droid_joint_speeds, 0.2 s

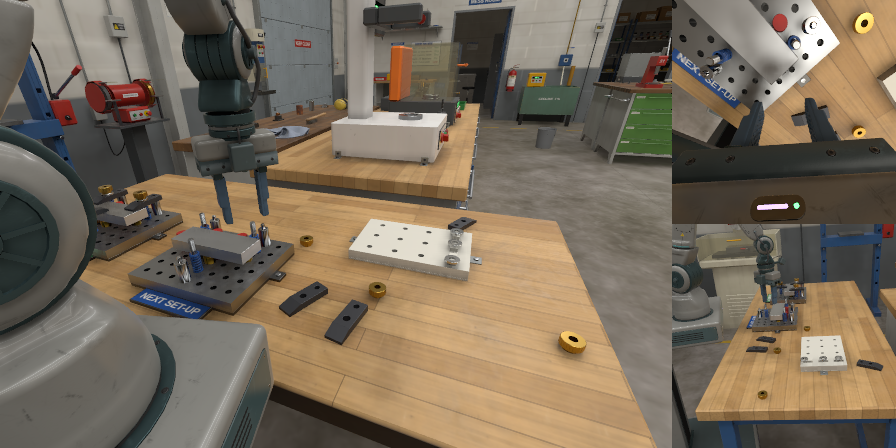R joints 26 11 22 138 -8 31 -33, 380 -27 138, 1 0 -100, 60 -80 1, 46. Torso joints 542. Base. Camera -71 -238 342, 89 13 -44, 13 -99 -3

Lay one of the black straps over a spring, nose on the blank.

[0.07, 0.09, -0.48, 0.17, 0.08, -0.29, 0.97, 0.58, 0.000, 0.000, 0.000, 0.00]
